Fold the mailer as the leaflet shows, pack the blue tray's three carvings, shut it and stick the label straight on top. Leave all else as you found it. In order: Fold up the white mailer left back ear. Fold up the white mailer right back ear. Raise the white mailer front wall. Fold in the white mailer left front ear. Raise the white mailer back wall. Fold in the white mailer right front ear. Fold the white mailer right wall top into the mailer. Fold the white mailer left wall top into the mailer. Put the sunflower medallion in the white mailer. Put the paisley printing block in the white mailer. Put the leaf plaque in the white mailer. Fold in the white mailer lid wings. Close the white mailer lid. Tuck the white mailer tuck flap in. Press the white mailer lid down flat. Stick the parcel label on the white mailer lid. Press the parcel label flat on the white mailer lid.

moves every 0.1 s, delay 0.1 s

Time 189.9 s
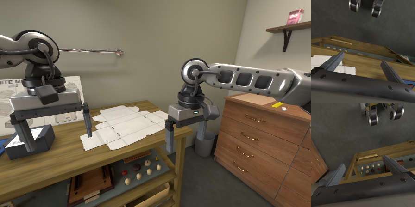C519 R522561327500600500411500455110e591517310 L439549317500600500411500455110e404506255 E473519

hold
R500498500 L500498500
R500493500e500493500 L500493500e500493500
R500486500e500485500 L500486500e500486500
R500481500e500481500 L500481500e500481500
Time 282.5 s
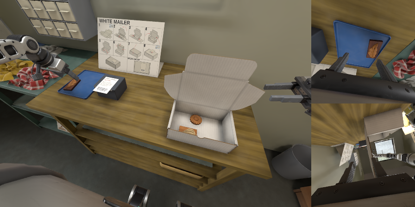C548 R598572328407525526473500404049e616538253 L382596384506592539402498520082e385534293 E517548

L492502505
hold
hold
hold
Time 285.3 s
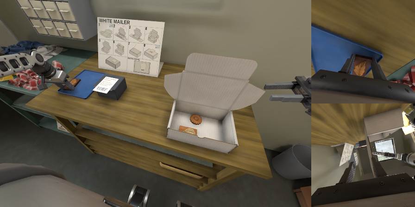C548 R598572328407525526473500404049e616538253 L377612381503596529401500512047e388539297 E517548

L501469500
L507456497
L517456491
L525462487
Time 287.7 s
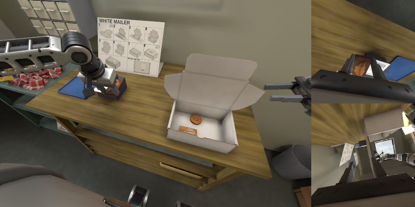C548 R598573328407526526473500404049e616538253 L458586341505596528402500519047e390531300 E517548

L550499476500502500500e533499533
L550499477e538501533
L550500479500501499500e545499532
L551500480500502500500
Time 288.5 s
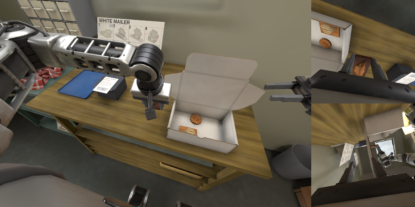C548 R598572328407526526473500404049e617537253 L503586322506596528403500523047e433531324 E517548

L553499484e556498505
L553500485500502500500
L553500485
L553500484500502499500
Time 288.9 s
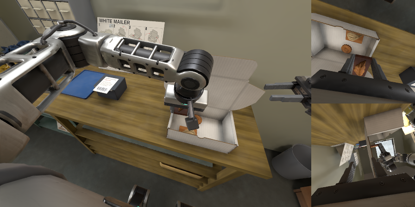C548 R598572328407526526473500404049e616538253 L527586315507596528403499525047e459532324 E517548

L553501484
L550505486500502499500
L538521489e536508485
L524539494
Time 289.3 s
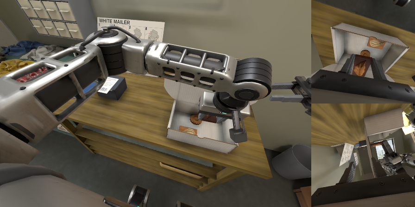C548 R598572328407525526473500404049e616538253 L549588308508596527404500527047e479534317 E517548

L511550498
L503551500
L500537501
L499521501
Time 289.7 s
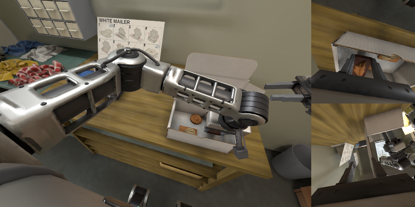C548 R598572328407526526473500404049e617537253 L554609307508596527404500527047e482544314 E517548

L499509500
hold
hold
L500499500501500501511
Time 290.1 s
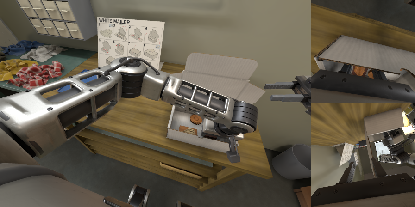C548 R598572328407525526473500404049e617537253 L554612307508596527404501527047e482546314 E517548

hold
L500500500500500500500
hold
L500497500
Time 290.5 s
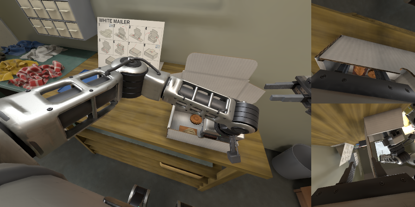C548 R598572328407525526473500404049e617537253 L554612307508596528404500527058e482546314 E517548

L500478500e500485503
L499459500
L497451500
L493454502
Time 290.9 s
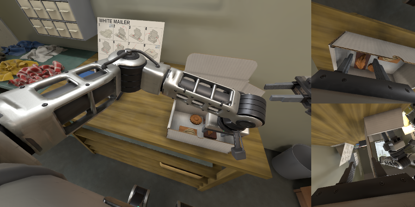C548 R598572328407525526473500404049e616538253 L554600307508596528404500527058e481538316 E517548

L478467505
L462482508e464489516
L453493509e456494516
L451499510e454497513
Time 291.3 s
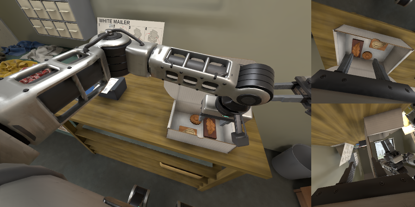C548 R598572328407525526473500404049e616538253 L542588310508596528404500527058e467533322 E517548

L451502510e452497510
L451504510
L458514508
L467527506
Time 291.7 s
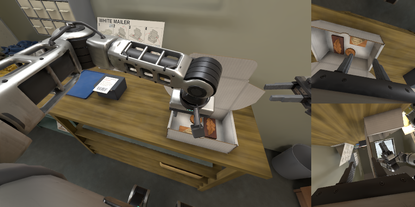C548 R598572328407525526473500404049e616538253 L520589314508596528404500527058e446533325 E517548

L482539504
L494544501
L499529500
hold
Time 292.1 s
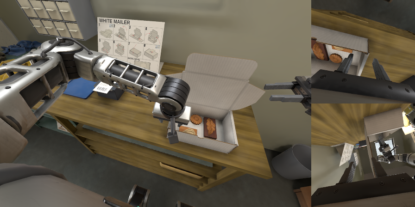C548 R598572328407525526473500404049e616538253 L513605315508596528404500527058e442542324 E517548

L501500500
hold
hold
hold
R496500507 L500500500500500500460
